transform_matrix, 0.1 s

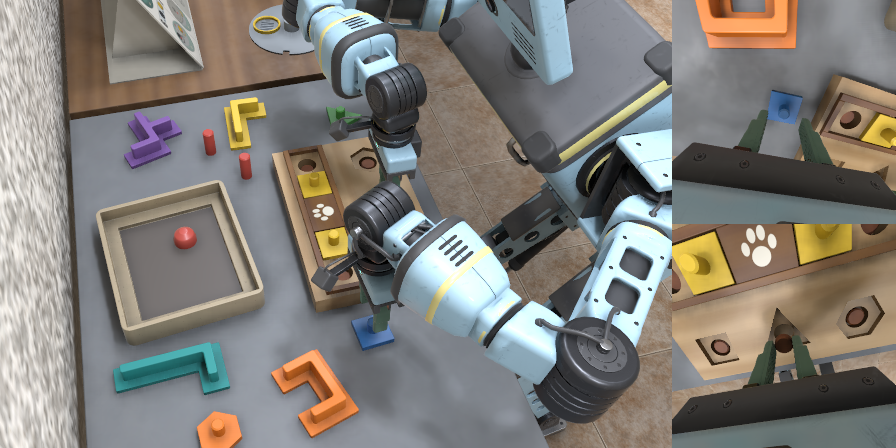R 375 -4 66, 0 1 -100, -9 -100 -1, 24. L 484 217 63, 0 0 -100, -1 -100 0, 44. Base. Camera 757 838 1022, -21 -63 -75, -95 32 0
right matrix: 0.996 -0.090 0.002 0.375 -0.090 -0.996 0.008 -0.004 0.001 -0.008 -1.000 0.066; gripper: 0.024
left matrix: 1.000 -0.006 -0.002 0.484 -0.006 -1.000 -0.003 0.217 -0.002 0.003 -1.000 0.063; gripper: 0.044
base: 0.000 0.000 0.000

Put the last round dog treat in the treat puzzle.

right matrix: 0.996 -0.091 0.001 0.376 -0.091 -0.996 0.008 -0.004 0.000 -0.008 -1.000 0.062; gripper: 0.021
left matrix: 1.000 -0.006 -0.003 0.484 -0.006 -1.000 -0.003 0.217 -0.003 0.003 -1.000 0.063
